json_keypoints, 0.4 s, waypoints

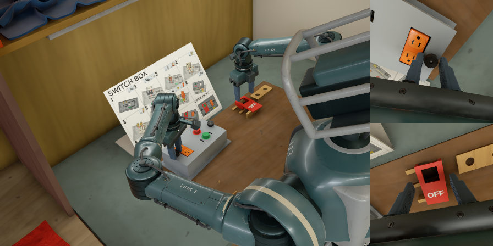R 588 -339 74, 0 0 -100, -10 -100 0, 65. L 543 74 93, 0 0 -100, -32 95 0, 30. Base. Camera -182 577 957, 61 -47 -64, -68 -72 -12
{"right": {"points": [588.2, -339.0, 194.1, 591.9, -296.5, 74.2, 583.8, -380.6, 73.9]}, "left": {"points": [543.0, 73.8, 213.0, 534.9, 97.6, 93.1, 550.6, 50.6, 92.9]}, "base": [0.0, 0.0, 0.000]}

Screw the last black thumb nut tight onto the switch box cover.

{"right": {"points": [588.6, -339.0, 193.4, 592.2, -296.5, 73.5, 584.1, -380.7, 73.2]}, "left": {"points": [543.0, 74.1, 211.8, 518.7, 81.2, 91.9, 566.2, 67.0, 91.7]}, "base": [0.3, 0.4, 0.000]}
